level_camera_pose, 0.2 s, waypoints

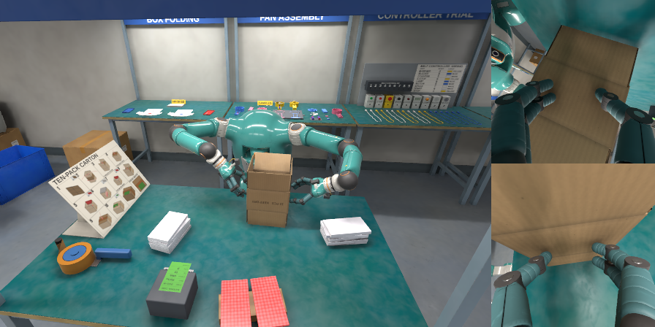R -8 628 960, 68 71 -18, -27 1 -96, 61, tips 0 -41 146, 12 36 146, -12 37 146. L 204 632 928, -77 50 40, -25 35 -91, 61, tips 0 43 146, 12 -38 146, -12 -34 146. Base. Camera 765, -1 46 89, 100 1 0
R498657490568571482473501404061t500500500i500500500m500500500 L551658482423550540475535409061t500500500i500500500m500500500 B500500500

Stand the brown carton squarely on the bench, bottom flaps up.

R500657489570570487481501402059t500501500i500499500 L552658482420549535482535408057t500495500i500503500m500501501
